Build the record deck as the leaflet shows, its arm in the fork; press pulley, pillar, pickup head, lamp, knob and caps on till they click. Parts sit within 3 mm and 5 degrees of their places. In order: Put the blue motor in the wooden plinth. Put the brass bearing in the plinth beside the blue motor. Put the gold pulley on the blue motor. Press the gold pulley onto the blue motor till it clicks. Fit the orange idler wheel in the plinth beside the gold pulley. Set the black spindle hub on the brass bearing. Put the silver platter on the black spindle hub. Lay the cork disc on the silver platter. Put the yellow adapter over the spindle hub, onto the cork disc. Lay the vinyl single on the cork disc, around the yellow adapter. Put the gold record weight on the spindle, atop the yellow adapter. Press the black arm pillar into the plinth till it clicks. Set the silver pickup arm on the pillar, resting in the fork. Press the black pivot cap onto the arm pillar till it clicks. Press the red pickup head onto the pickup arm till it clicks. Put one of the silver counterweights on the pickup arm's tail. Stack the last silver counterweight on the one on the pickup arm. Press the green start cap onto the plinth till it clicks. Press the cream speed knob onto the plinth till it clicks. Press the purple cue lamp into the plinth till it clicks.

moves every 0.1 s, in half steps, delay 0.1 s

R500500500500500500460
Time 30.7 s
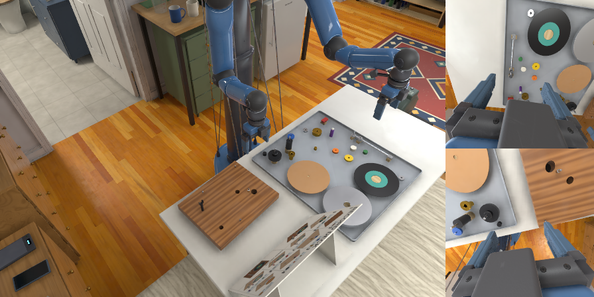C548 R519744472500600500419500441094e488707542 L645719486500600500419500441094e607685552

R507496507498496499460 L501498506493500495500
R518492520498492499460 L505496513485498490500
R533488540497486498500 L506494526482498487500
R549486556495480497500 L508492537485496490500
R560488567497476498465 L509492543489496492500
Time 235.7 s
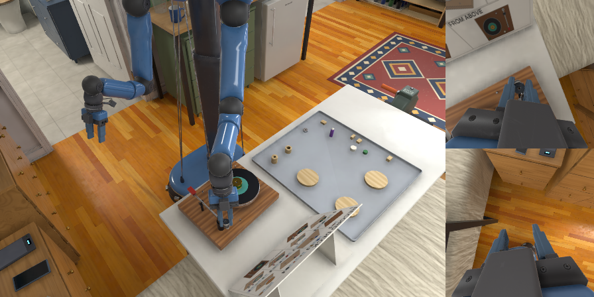C548 R353736482483592465410500543050e391726563 L488750388503594465400500490022e496706487

hold
hold
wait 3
L502504501
L502508501
L500512503
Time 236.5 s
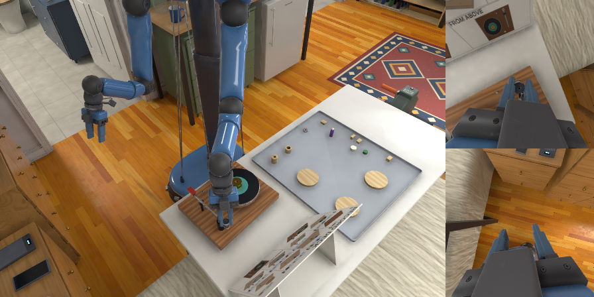C548 R353735483483592465410500543050e391726563 L488750388503594465400500490022e496706487

L500516503
L500522503
L500526503
L499528502
L498516499
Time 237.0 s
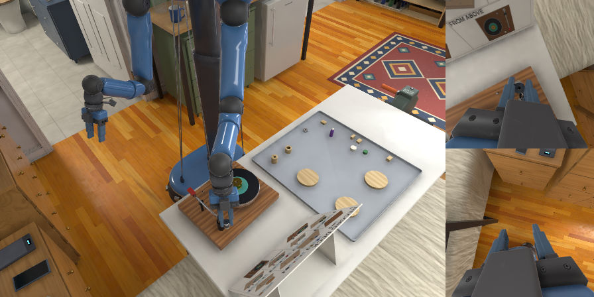C548 R353735483483592465410500543050e391726563 L488752388504593464400500490022e496707487

L499506502
L500506503
hold
hold
hold
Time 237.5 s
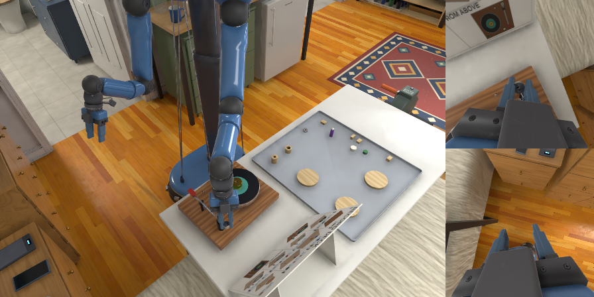C548 R353735483483592465410500543050e391726563 L488754388503594465400500490022e496707487

hold
hold
hold
L499504502501500498519
L499502502
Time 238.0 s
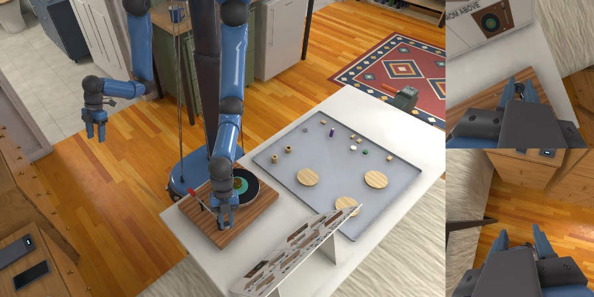C548 R353735483483592465410500543050e391726563 L488755388503594465400500490022e496707487

L499500502
hold
hold
L500494500
L500478500
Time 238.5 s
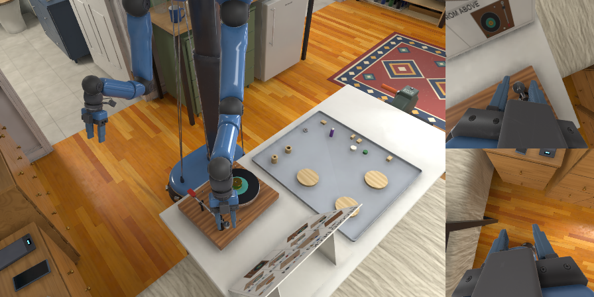C548 R353736483483592465410500543050e391726563 L488755388504594466400500490041e496706487

L505464503
L523458519502494501500
L547462538503488502500
L568480553504484501500
L581500562504482501500
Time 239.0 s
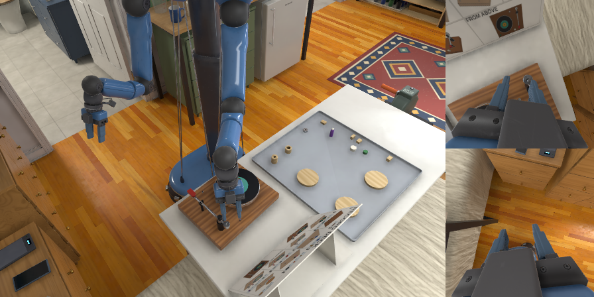C548 R353736482483592465410500543050e391726563 L495746393505594467401500484041e498708489

L586510565504480501500
L587514568504480501500
L584518569504480501500
R499500502 L581518572507480500500
L579516572507480500500
